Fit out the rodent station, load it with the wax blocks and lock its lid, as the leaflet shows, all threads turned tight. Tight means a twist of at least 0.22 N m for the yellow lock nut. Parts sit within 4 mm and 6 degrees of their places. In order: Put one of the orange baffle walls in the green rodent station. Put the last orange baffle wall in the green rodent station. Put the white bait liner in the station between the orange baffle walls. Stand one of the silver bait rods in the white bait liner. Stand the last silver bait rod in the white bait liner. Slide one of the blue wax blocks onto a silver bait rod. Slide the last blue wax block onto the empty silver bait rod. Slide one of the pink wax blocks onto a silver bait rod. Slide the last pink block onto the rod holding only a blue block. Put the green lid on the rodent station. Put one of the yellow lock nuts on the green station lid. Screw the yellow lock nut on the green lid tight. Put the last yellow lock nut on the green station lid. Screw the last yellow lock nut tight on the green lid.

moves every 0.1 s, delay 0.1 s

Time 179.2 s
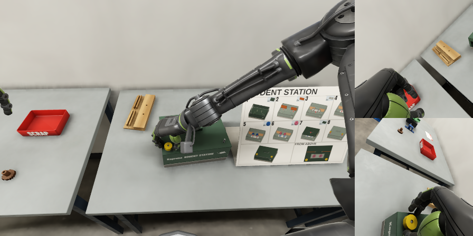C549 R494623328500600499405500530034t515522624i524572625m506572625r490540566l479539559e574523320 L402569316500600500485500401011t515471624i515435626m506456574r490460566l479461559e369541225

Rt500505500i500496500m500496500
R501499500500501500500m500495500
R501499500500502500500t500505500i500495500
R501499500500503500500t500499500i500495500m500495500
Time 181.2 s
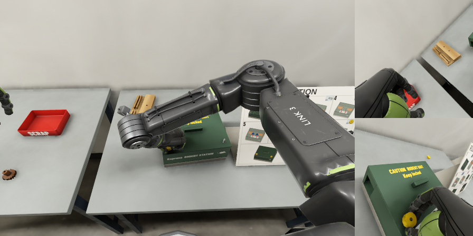C549 R495624327500600499578501562018t513529624i523564625m506561624r490541556l479541551e547554326 L402569316500600500485500401011t515471624i515435626m506456574r490460566l479461559e369541226

Rt507517496i499490498m500494498r500501501l500500501
Rt506519494i499490497m500493497r500500501
R501499502500499500500t502507499i500497499m500500499
R501499502500497500500t500499500i500502500m500505501r500500499l500500499
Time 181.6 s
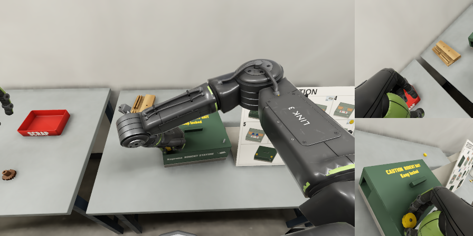C549 R495623327500600500580500560018t514528624i524563625m506559623r490543557l478541552e546554326 L402569316500600500485500401011t515471624i515435626m506456574r490460566l479461559e369541226

R501497502501489500500t500496500i500504500m500507502
R501496502501479500500t500495499i500506499m500508501
R501497501500465500500t502495500i500506500m500507501r500498503l501499503e515483502
R501498500500453500500i500505500m500505500r500498506
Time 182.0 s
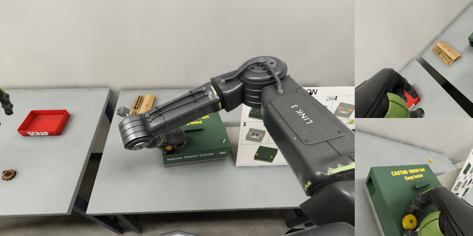C549 R495623328500600500570500572027t513524624i524566625m506566625r490543556l478541551e549552326 L402569316500600500485500401011t515471624i515435626m506456574r490460566l479461559e369541225

R501498499500448500500t502499500l501498504e531479500
R500498500500447500500m500502500l500499505
R500499500500446500500r500500502e541480495
R500499500500446500500r500500502l500500503
